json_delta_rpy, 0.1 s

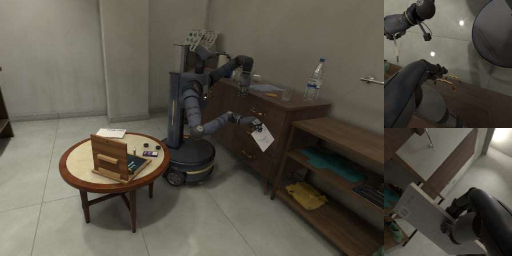R 574 -214 655, 75 -22 -62, 62 -6 78, 2, tips 15 39 123, 19 57 124, 4 56 124, -13 53 121, -28 56 109. L 378 120 826, -4 53 -85, -7 85 53, 96, tips 15 12 123, 21 -106 124, 4 -106 125, -13 -107 122, -28 -104 102. Base. Camera 553 -1573 1199, -29 87 -41, 93 35 9

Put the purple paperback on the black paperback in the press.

{"right": {"grip": 0.00}, "base": {"forward": 0.0, "left": 0.0, "turn_left": -0.4}}
